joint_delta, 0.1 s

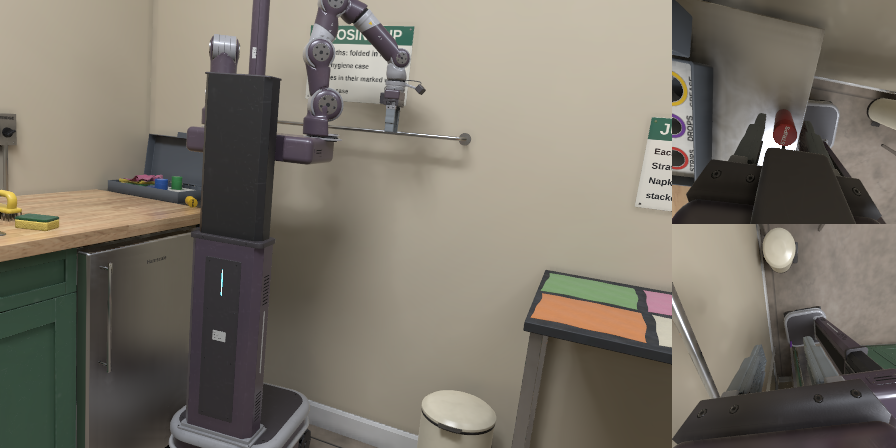R joints 61 -12 12 131 0 50 -151, 174 -388 1273, 0 0 -100, -100 -1 0, 54. L joints 30 6 82 86 114 7 -150, 310 301 972, 19 -3 -98, -11 -99 0, 50. Torso joints 906. Base. Camera -1624 -807 1270, 94 30 -18, 32 -94 9

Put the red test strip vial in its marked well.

R500500500500500500500500 L496510524464505500501500 B500500500
